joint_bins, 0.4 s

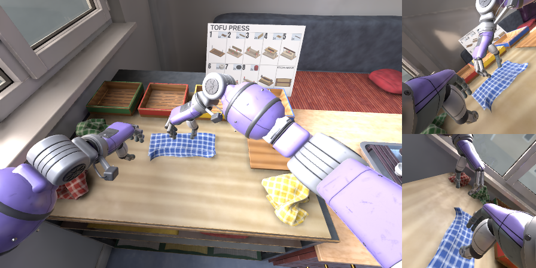R joints 83 10 -56 65 75 -69 -48, 554 63 76, 0 2 -100, 6 100 2, 46, tips 15 16 124, 21 77 125, 4 77 125, -13 78 122. L joints 32 49 -20 128 25 -58 30, 481 199 108, 25 -7 -97, -93 25 -26, 40, tips 15 -19 124, 21 -74 125, 4 -74 125, -13 -75 122. Torso joints 404. Base. Head 0 50. Camera 173 0 539, 64 0 -77, 0 -100 0

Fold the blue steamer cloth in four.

128 116 125 103 128 131 110 121 128 128 128 128 128 128 128 128 128 128 128 128 128 128 128 128 128 128 128 109 128 128 128 128 128 128 128 128 128 128 128 128 128 128 128 128 128 128
